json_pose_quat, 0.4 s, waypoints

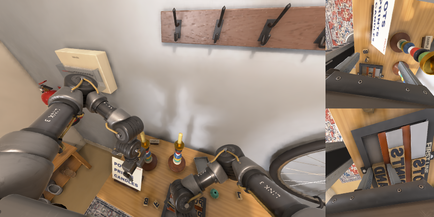R 222 -84 32, 0 -2 -100, 99 -17 0, 41. L 353 165 231, 0 0 -100, 97 -25 0, 110. Base. Camera 154 -17 827, 74 16 -66, 19 -98 -2
{"right": {"position": [0.222, -0.084, 0.032], "rotation": [0.006, 0.764, 0.645, -0.007], "gripper": 0.041}, "left": {"position": [0.353, 0.165, 0.231], "rotation": [0.002, 0.792, 0.611, -0.001], "gripper": 0.110}, "base": [0.000, 0.000, 0.000]}

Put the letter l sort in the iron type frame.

{"right": {"position": [0.223, -0.087, 0.046], "rotation": [0.005, 0.763, 0.646, -0.007]}}
